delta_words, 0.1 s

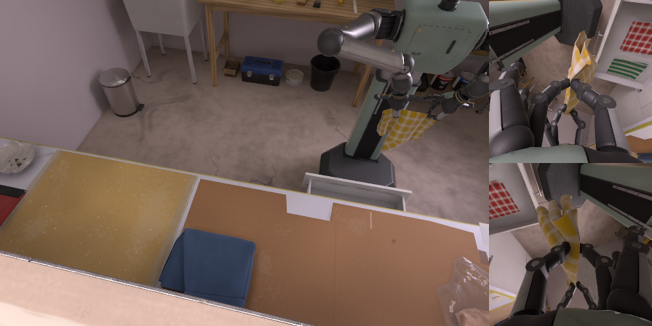R 698 963 1032, 34 91 23, 21 -32 93, 0, tips 0 -7 146, 23 89 140, 0 9 148, -23 78 145. L 833 940 999, -20 92 35, -20 31 -93, 0, tips 0 9 146, 23 -77 145, 0 -6 148, -23 -78 145. Base. Camera 1979, 0 79 61, 100 -1 0

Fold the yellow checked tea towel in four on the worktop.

R up 6 open 1t500526484i500500500m500461474 L up 7t500473484i500500500m500540472r500500500 B500500500
